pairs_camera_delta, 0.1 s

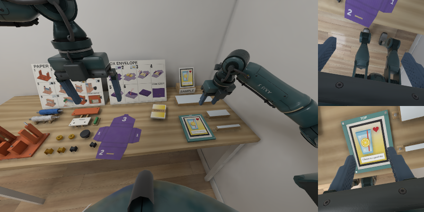R 231 -19 504, -4 56 83, 99 -7 9, 54. L -182 -24 318, 0 77 64, 99 -7 9, 110. Base. Camera 500, 0 -77 -64

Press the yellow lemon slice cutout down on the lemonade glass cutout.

done
